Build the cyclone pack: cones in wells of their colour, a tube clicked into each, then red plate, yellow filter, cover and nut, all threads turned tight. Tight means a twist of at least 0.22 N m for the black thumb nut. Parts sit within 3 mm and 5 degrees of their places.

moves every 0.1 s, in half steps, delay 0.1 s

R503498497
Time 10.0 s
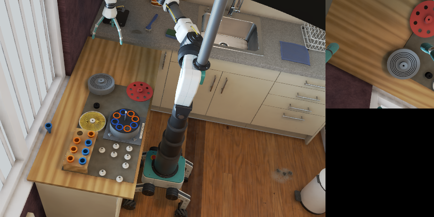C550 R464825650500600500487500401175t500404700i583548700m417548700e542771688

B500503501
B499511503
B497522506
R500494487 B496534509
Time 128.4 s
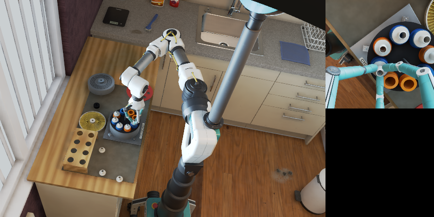C550 R512869528500600500471500596010t500489698i510506698m490506698e552785605

hold
R501506496
R501512496t500507498i491495497m509495497
R501514496t500502499i497498499m503498499
Rt500499500i501500500m499500500
Rt500499500i501501500m499501500
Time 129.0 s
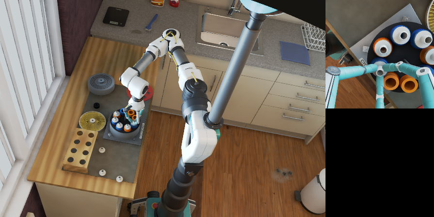C550 R512871528500600500471500596012t500488698i511506699m489507698e552785605

R503500499t500498500i501501500m498501500
Rt500498500i502501500m498501500
R503498499t500497500i503501500m497502500
Rt500497500i503502500
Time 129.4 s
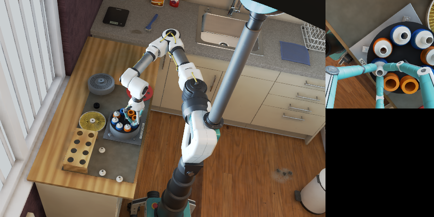C550 R512872528500600500471500596017t500486698i513508699m487508698e552785605

Rt500496501i503502501m497501501
Rt500496501i503502501m498501501
R503494497m498501501
R501478496
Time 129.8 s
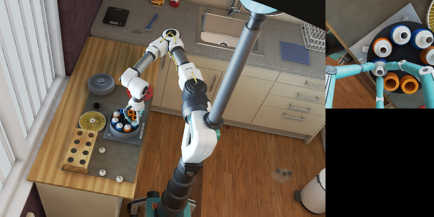C550 R512871528500600500471500596025t500481699i516510699m484510699e552785605

R498460489
R483454460e456484488
R464462425e401482467
R446486392e353486441
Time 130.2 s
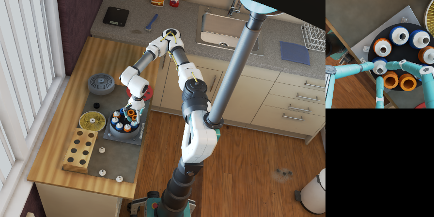C550 R511867526499600500471500596027t500480699i517510700m483510700e546784603

R436510374e335494421
R433530364e335504404
R432538362e347512396
R433544360e360520388
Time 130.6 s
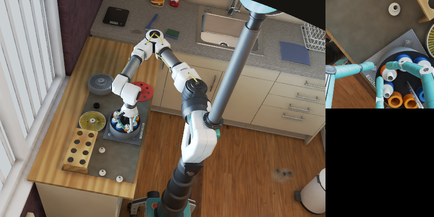C550 R501868508500600501471499596027t500480699i517510700m483510700e519783589

R433546360e375526383
R435546360e389528380
R432544362e402526378
R435542365
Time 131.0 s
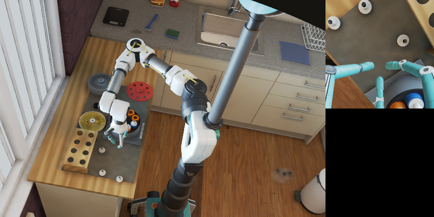C550 R490875487500600501471499596027t500480699i517510700m483510700e500787570

R437540370
R447536384
R453530402
R466522425
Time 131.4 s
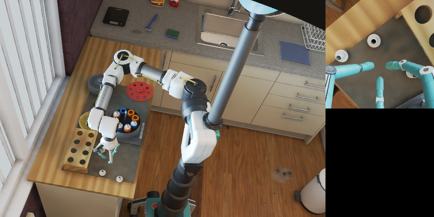C550 R480881468500600501471499596027t500480699i517510700m483510700e489791552

R475514446
R487506467
hold
hold
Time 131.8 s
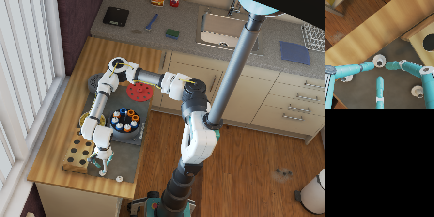C550 R476884460500600500471500596027t500480699i517510700m483510700e487793546

hold
hold
R503516499
R502530501
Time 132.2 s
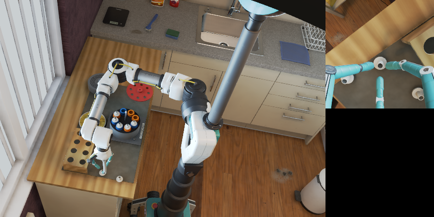C550 R476884460500600500471500596027t500480699i517510700m483510700e487793546

R502542501
R500542500
R501536498
R503528499
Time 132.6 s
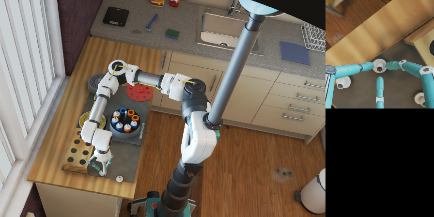C550 R476890460500600500471500596027t500480699i517510700m483510700e487796545

R503518499
hold
hold
Rt500502500i498498500m502498500
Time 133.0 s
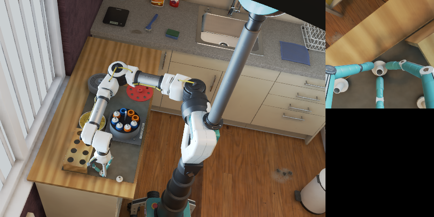C550 R476893460500600500471500596027t500480699i517510700m483510700e487797545

Rt500504500i496497500m504497500
Ri496497500m504497500
Rt500504500i496498500m504498500
Rt500501500i497499499m503499499
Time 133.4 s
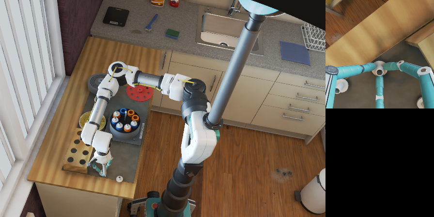C550 R476893460500600500471500596017t500484699i513507700m487507700e487798545

Rt500506498i491495497m509495497
R503494499t500501500i499499500m502499500
R504478500t500506498i492495497m508496497
R506456507t500511497i485492494m515492494
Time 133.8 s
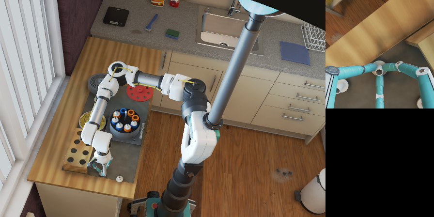C550 R476892460500600500471500596013t500486699i511506699m489506699e487797545

R516430525t500515494i480489491m519489491
R526412550t500513495i481490492
R542408577t500512496i483490493m517490493
R550410600i482490492e551442609
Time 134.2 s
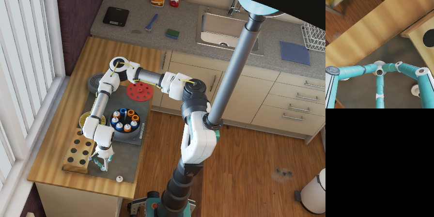C550 R479881466499600500471500596010t500488698i510506699m490506699e490791552

R559420616t500512496i481489492m518489492
R563428624501500498500
R566436627i482490492
R567442630
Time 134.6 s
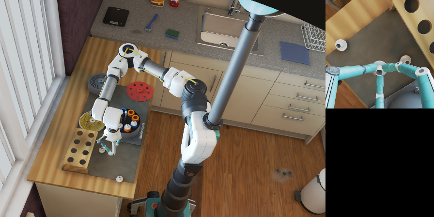C550 R487870484499600499471500596010t500488698i509505699m490505699e501784571

R567446630t500512496i483491493m517490493
R568446632
R569446630
R566446631
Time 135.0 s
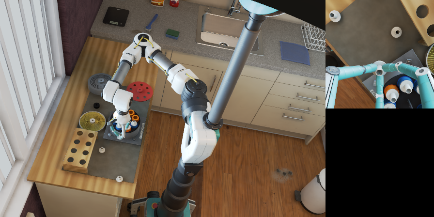C550 R497862504499600499471500596010t500488698i509506699m490506699e520781590

R568452632
R568462632
R566484627t500511497m517491493
R562506619
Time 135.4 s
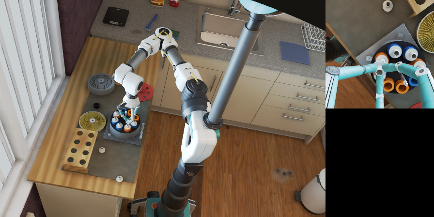C550 R507856525499600499471500596010t500488698i509506699m490506699e547782604

R551534594
R537552567t500510497i485492494m515491494
R522554538t500509497i486492494m514492494
R511546517t500508497i487493495m513493495
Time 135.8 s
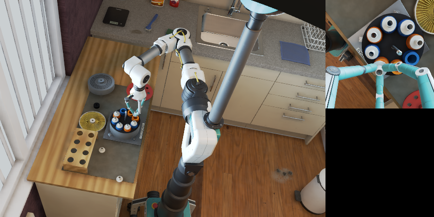C550 R513862537500600500471500596010t500488699i509506699m490506699e566784608

R504530506t500507497i488494495m512494495
hold
Rt500509498i487493495m513493495
Rt500512496i483491492m518490492
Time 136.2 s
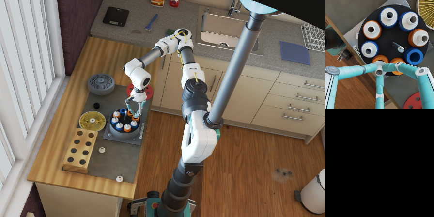C550 R514866539500600500471500596011t500487698i510506699m490506699e567785608

Rt500513496i481490492m519490492
Ri482491492m518490492
Rt500511496i484491493m516491493
R501508498t500510497i485492494m515492494
R500518500t500509497
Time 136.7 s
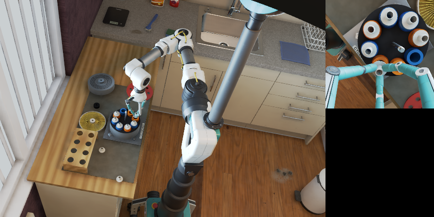C550 R514866539500600500471500596010t500488698i509506698m490506699e567785608

R498526499
R500526500i486492494
R501528498
R501530496
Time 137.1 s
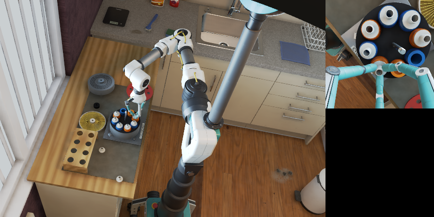C550 R513870539500600500471500596010t500488698i509506699m490506699e567785608

R503530497
R503530499
R501530498t500512496i483490493m518490493
R501524498t500513496i482489493m519489493
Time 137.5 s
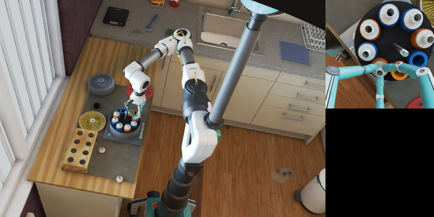C550 R513872539499600500471500596010t500489697i509506697m490506697e566785608

R500502500
R500480500
R501476498
R503476499
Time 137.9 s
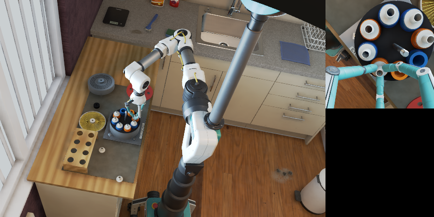C550 R513872539500600500471500596010t500488698i510506698m490506698e567785608

hold
R503490497
hold
hold
